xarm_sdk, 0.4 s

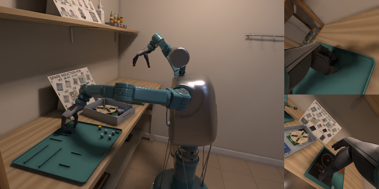R 424 -121 329, 0 0 -100, 100 0 0, 96, tips 15 -12 123, 21 106 124, 4 106 125. L 669 399 28, 0 0 -100, -42 -91 0, 25, tips 15 -27 124, 24 -66 125, 6 -67 126. Base. Camera 82 1102 529, 24 -92 -32, -96 -27 6
right.set_servo_cartesian([424.4, -121.1, 329.5, 180.0, 0.0, 90.0])
right.set_gripper_position(850)
right.move_thumb(15.0, -12.0, 123.1)
right.move_index(21.2, 105.6, 124.3)
right.move_middle(4.0, 106.3, 125.3)
left.set_servo_cartesian([669.1, 398.9, 28.3, -180.0, 0.2, -24.8])
left.set_gripper_position(218)
left.move_thumb(14.9, -27.3, 124.3)
left.move_index(24.4, -66.5, 125.0)
left.move_middle(6.5, -67.2, 126.1)
base.move(0.0, 0.0, 0.0)

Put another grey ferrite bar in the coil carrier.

right.set_servo_cartesian([424.6, -121.0, 329.6, 180.0, 0.0, 90.0])
left.set_servo_cartesian([673.4, 407.5, 34.9, -178.8, -0.2, -24.9])
left.set_gripper_position(221)
left.move_thumb(14.9, -27.0, 124.3)
left.move_index(23.4, -66.5, 125.0)
left.move_middle(6.5, -67.3, 125.5)
base.move(0.1, 0.2, 0.0)
